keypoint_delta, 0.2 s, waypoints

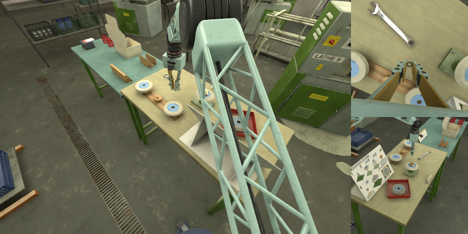R -8 644 811, 0 100 1, 91 1 -42, 18. Camera 725, 0 77 64, 100 0 0

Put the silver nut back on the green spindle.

R503448500507499493495499501
